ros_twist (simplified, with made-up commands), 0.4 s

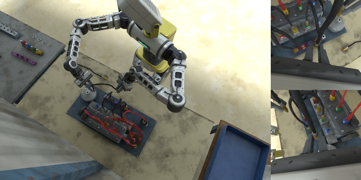R 512 -64 199, -6 67 -74, 100 8 -1, 14. L 402 60 205, 56 -23 -80, -38 -92 0, 14. Base. Camera 613 421 1176, -28 -27 -92, -70 71 1

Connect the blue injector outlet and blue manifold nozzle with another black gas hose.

right_twist: {linear: {x: 0.099, y: 0.099, z: -0.111}, angular: {x: 0.25, y: 0.00, z: -0.09}}
right_gripper: {position: 0.000}
left_twist: {linear: {x: 0.072, y: 0.008, z: -0.145}, angular: {x: -0.12, y: -0.38, z: 0.48}}
left_gripper: {position: 0.000}
cmd_vel: {linear: {x: 0.000, y: 0.000}, angular: {z: 0.000}}
